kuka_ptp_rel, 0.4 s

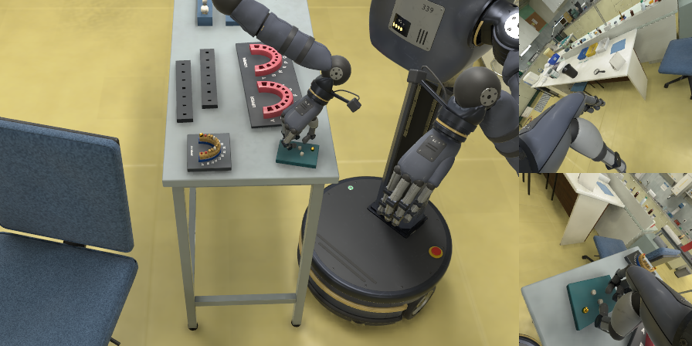R joints 82 26 -128 133 26 -92 133, 360 -104 26, 0 0 -100, 98 -18 0, 9, tips 18 30 106, 18 64 107, 6 43 74, -10 41 66, -22 39 60. L joints 60 48 -24 112 56 -108 34, 533 298 334, 0 0 -100, -100 0 0, 96, tips 15 12 123, 21 -106 124, 4 -106 125, -13 -107 122, -28 -104 102. Torso joints 746. Base. Camera 1223 611 1178, -47 -46 -75, -73 69 3

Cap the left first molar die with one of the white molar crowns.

R: PTP_REL {A1 -1.83, A2 -0.35, A3 -0.81, A4 -1.74, A5 -1.89, A6 0.61, A7 0.23}
R: GRIP(8.8)
L: PTP_REL {A1 -0.07, A2 0.01, A3 0.00, A4 0.06, A5 -0.02, A6 0.03, A7 0.03}
